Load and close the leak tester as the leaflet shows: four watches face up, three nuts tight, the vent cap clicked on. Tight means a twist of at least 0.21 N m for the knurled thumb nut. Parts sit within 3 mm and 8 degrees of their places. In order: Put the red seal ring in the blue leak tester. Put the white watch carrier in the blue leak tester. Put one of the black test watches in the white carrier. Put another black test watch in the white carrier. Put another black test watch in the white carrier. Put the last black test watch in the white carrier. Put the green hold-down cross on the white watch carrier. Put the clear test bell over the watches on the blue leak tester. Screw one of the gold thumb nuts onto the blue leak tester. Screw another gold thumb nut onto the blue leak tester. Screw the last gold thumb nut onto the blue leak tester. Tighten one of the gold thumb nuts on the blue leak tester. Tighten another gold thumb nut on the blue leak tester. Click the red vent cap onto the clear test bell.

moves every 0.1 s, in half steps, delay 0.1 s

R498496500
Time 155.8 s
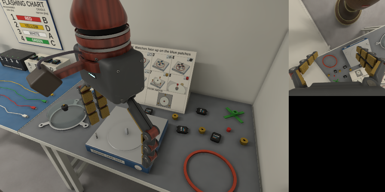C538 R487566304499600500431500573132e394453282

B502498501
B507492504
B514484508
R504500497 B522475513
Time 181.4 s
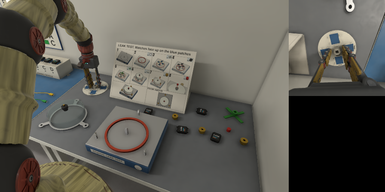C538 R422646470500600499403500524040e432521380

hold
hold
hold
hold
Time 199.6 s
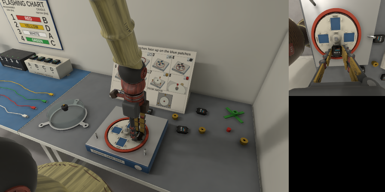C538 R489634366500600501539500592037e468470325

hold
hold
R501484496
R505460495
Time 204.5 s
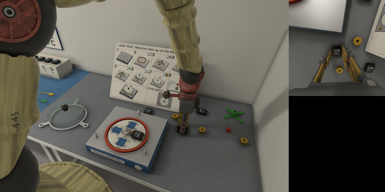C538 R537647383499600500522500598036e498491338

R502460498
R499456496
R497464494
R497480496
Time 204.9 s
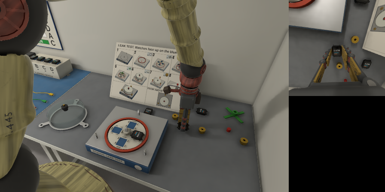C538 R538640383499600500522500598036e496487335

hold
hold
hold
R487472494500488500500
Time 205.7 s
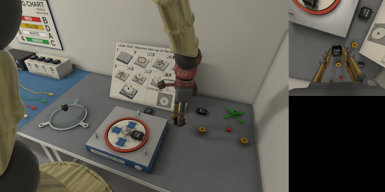C538 R530630380500600501501499600036e489479330

R394464462498436502500
R392472461498434502500
R391476459498434502500
R389478455498434502500
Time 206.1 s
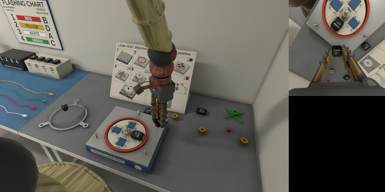C538 R509623373501600500458500591036e476469323

R386478453498434502500
R388482453498434502500
R393490454498436502500
R406510461499442504500
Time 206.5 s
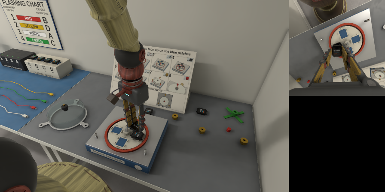C538 R489620365501600500426501567036e462463314

R425528470501452504500
R457544484501472504500
R487548496500488502500
R502534498
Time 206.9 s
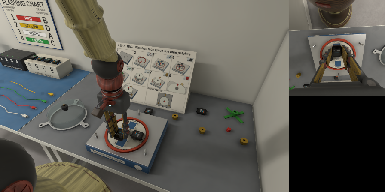C538 R473626359500600500408500538036e457463313

hold
hold
hold
hold
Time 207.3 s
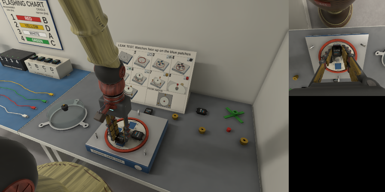C538 R474629359500600499408500538036e459465317

R500508500
R498516500
R498522500
R500518500
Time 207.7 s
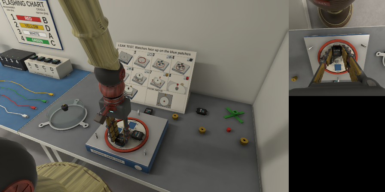C538 R473632359500600499408500538036e459466319

R499512496
R499504496
hold
hold
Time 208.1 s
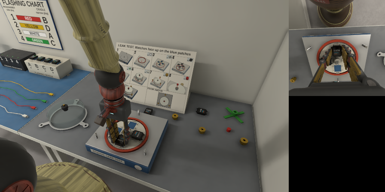C538 R473633359500600500408500538036e460468321

R499502496
R499500494
R501500492
R501500490
R501500492
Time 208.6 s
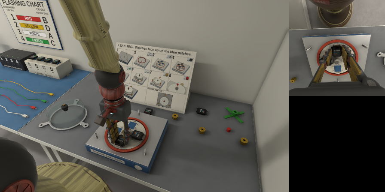C538 R473634359500600499408500538036e460468321

R499502494
hold
hold
R499502494500500500514
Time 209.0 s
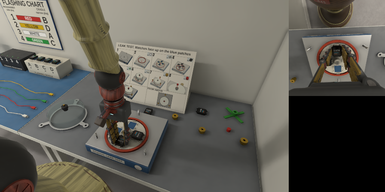C538 R473634359500600500407500538036e460468321

R499502494500500500511
hold
hold
hold
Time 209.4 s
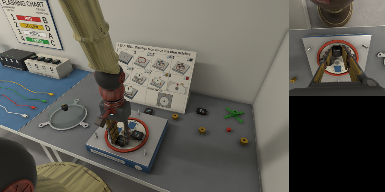C538 R473634359500600500407500538036e460468321

hold
hold
hold
R499486494
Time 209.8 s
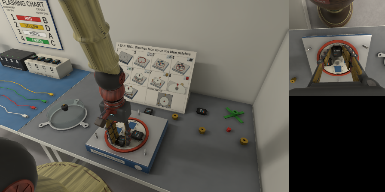C538 R473634359500600500408500538047e460468321

R499462494
R508440515500500500507
R525434551
R542446581
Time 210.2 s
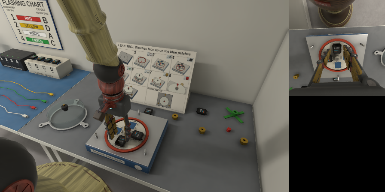C538 R474626360500600500408500538047e458465316

R552464600
R555478603
R553486604
R549492602
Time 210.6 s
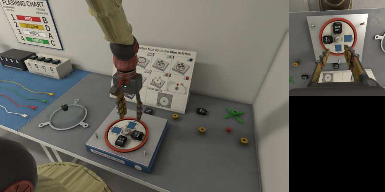C538 R484620381499600499408500538054e461465322

R549498604502498500500
R549508602
R546524599
R540546581
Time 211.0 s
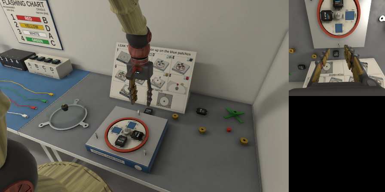C538 R494621402499600499407500537054e467472335

R533566560
R523572535
R512568514
R505546503
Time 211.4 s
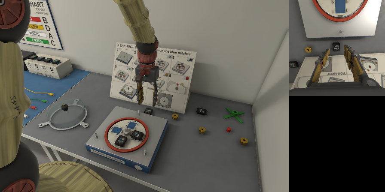C538 R500633413499600498407500537054e473485348

R501522496
hold
hold
R500496498
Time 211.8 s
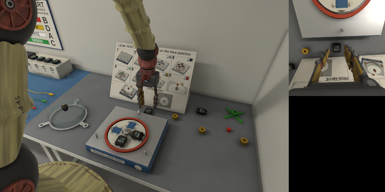C538 R500639414499600499407500537054e475489351

R500500498
R499510496
R501522494500502500500
R501526494
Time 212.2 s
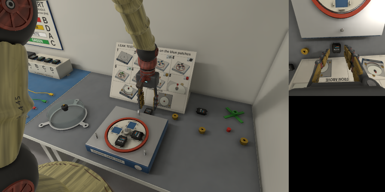C538 R500641414499600499407500537054e475490352

R501524494500502500500
R499518496
R499512496
hold
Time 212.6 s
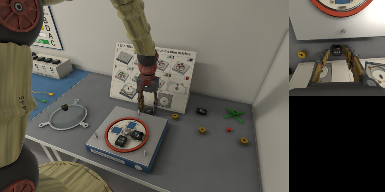C538 R500646413499600499408500538054e476493354

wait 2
R500496498500500500460
R500496498500500500460
R500498498502500500460
hold
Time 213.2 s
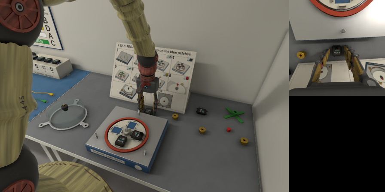C538 R500646413499600499408500538054e476493354

R501496496500500500460
R502494498500500500460
R502496498500500500463
R500498498
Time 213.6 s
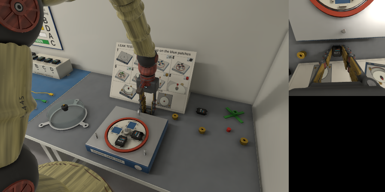C538 R500646413500600499408500538037e476493354

hold
hold
R500488498
R499474496
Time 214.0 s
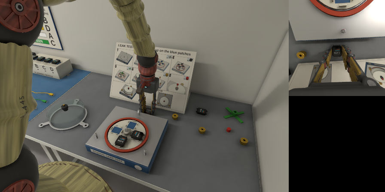C538 R500647413500600499408500538036e476493354

R501460496
R501456496
R501464496
hold
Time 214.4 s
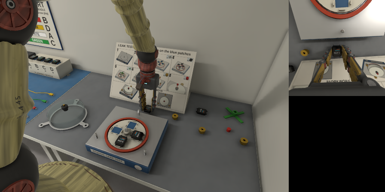C538 R500641413500600500408500538036e475489351

R502492498
R502498498
hold
hold
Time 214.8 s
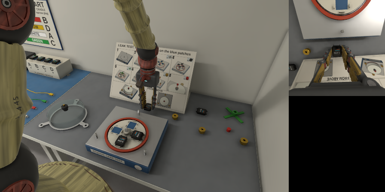C538 R501638413500600499408500538036e475488351

hold
R499496496
R501496496
hold
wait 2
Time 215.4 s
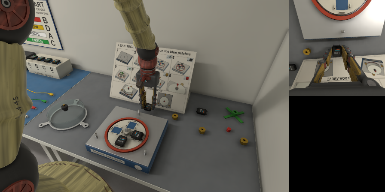C538 R501638413500600499408500538036e475488350

R497466496
R495436493
R492408483
R483406466
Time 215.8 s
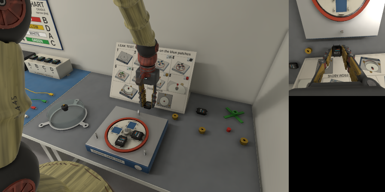C538 R501635413500600499408500538036e473484347

R470424442
R454452416
R445486397
R445508395
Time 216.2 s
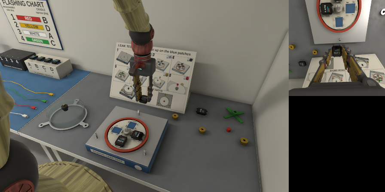C538 R496619404500600500408500539036e467472335

R448526400
R456532417
R473540449
R489546477
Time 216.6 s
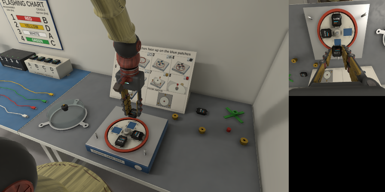C538 R484622383500600500408500538036e462468326

R499532496
hold
hold
R499496494
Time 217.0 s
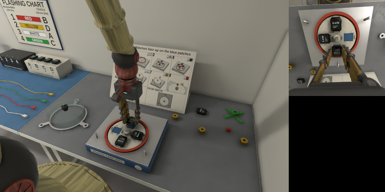C538 R483629381499600499408500538036e463471329

hold
R500502500
R500508500
R498516498500502500500
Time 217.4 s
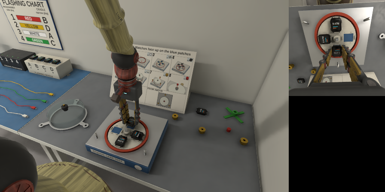C538 R482629380500600499408500538036e463471329

R499520496
R499516496
hold
hold
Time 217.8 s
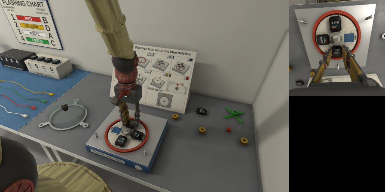C538 R482633381500600499408500539036e464473331

hold
R501502496500500500514
R501502496500500500511
hold
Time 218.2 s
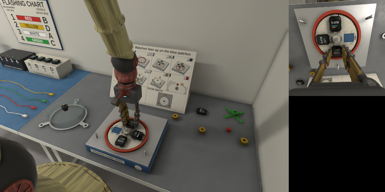C538 R482633381500600500408500539036e464473331

hold
hold
hold
hold
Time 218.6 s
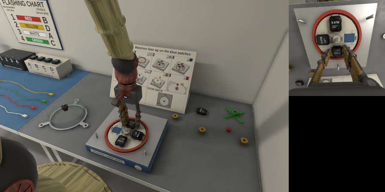C538 R483634381500600500408500539047e464473332

hold
hold
R500498498
hold
hold
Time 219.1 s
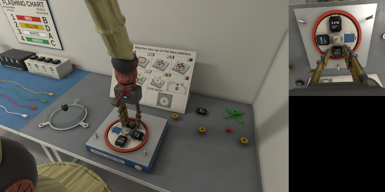C538 R482634380500600500408500539047e464473332

hold
R503472495
R514450496500496500507
R544450508500480500500
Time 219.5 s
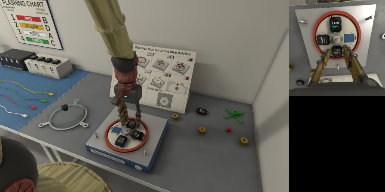C538 R483631380500600500408500539047e464472331

R577472516500462502500
R602494524500452502500
R611504525500448500500
R610508523500448498500
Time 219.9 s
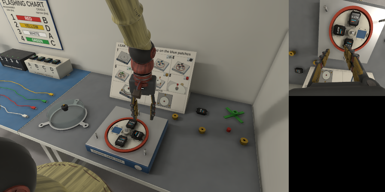C538 R496626383499600500402499518054e470471329

R608508521500448498500
R608508523502448498500
R610510523502448498500
R612508523502448498500
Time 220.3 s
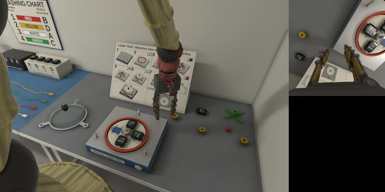C538 R518629388499600499402498482054e482478333

R613506527502448498500
R609504531501446496500
R605506540501446496500
R600508549502448498500
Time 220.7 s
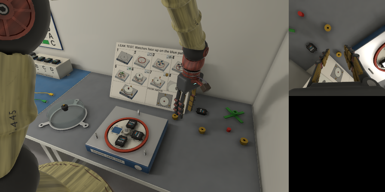C538 R540631394499600499415499448054e494486337

R595512555500450498500
R583516559502452498500
R568520555502456498500
R548524542502466498500
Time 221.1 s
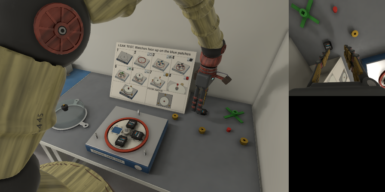C538 R560634405499600499439498421054e505498344

R530526528502478498500
R512518514
hold
hold
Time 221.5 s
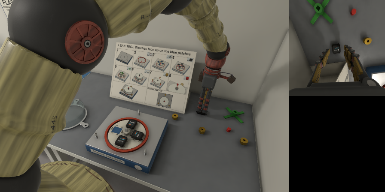C538 R567639411499600499453499412054e509508348

hold
hold
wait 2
R498498500
hold
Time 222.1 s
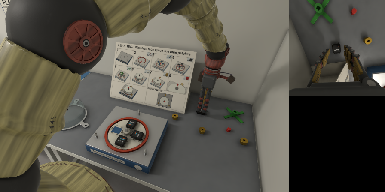C538 R567639412500600499453499412054e509508348

hold
hold
R500508498500494500500
R500522498500488500500
R498530498500488500500
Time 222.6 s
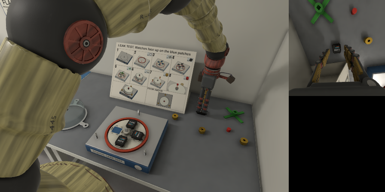C538 R567639412500600499453500412054e509508349

R498524498
R498514500
R496508499
hold
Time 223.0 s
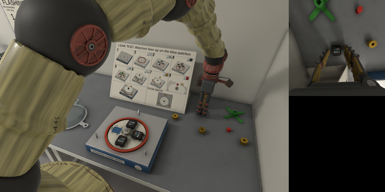C538 R567645412500600499459499409054e510512350

R498498498
hold
R500496498500498500460
R500496498500498500460
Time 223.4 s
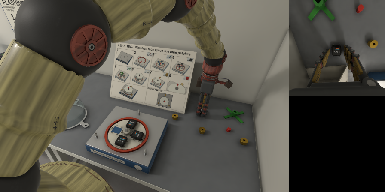C538 R567646412500600499459499409054e510512350

R500496498500500500460
hold
hold
R498498498502500500460
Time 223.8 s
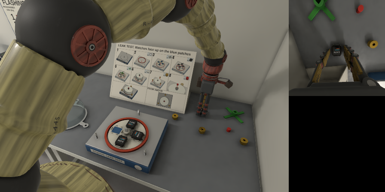C538 R567646412500600499459499409049e510512350

R498498498500500500460
R498496498500500500463
hold
hold
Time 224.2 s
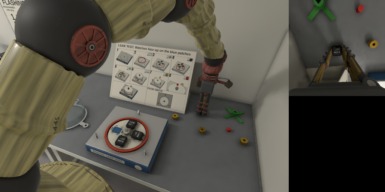C538 R567646412500600500459500409037e510512350

R500490498
R500476498
R500462500
R500456500
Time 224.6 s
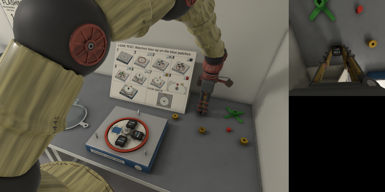C538 R567645412500600500459500409036e510511350

R500464500
R500480498
hold
hold
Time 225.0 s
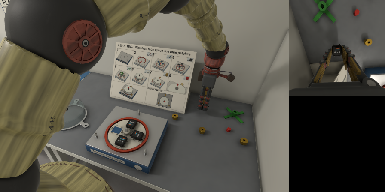C538 R567638412500600500459500409036e509508349

R479486481
R458476461
R434464447
R421460440
